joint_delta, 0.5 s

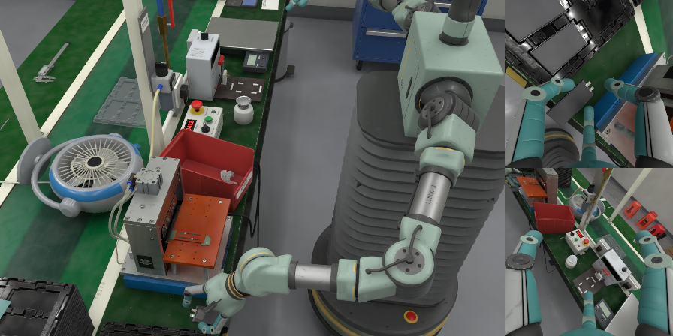R joints 45 71 1 126 -108 89 -102, 446 -296 407, 67 57 -48, 61 -79 -9, 142, tips 0 -82 147, 71 41 147, -71 41 147. L joints 37 72 -45 81 -119 54 -14, 549 564 44, 57 -2 -82, 82 -6 57, 53, tips 0 35 147, 29 -17 147, -29 -17 146. Torso joints 308. Camera 363 1104 1061, 9 -70 -71, -99 -14 1

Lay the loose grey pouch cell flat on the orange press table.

R502499496499499500499500 L336578541627427298775507t500502500i504498500m497498500
